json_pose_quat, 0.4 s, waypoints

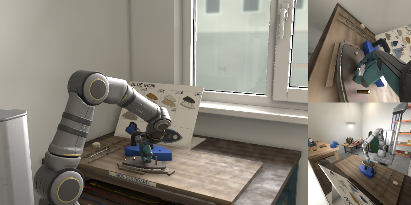R 481 -41 38, 0 0 -100, 67 75 0, 2, tips 14 27 90, 16 46 91, 6 38 53. Base. Camera -578 -574 498, 89 42 -19, 42 -91 -1
{"arm": {"position": [0.481, -0.041, 0.038], "rotation": [0.002, -0.356, -0.934, 0.000], "gripper": 0.002, "thumb": [0.014, 0.027, 0.090], "index": [0.016, 0.046, 0.091], "middle": [0.006, 0.038, 0.053]}, "base": [0.000, 0.000, 0.000]}

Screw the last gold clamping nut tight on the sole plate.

{"arm": {"position": [0.479, -0.043, 0.038], "rotation": [0.004, -0.699, -0.715, 0.001], "gripper": 0.000, "thumb": [0.016, 0.036, 0.086], "index": [0.017, 0.039, 0.087]}}
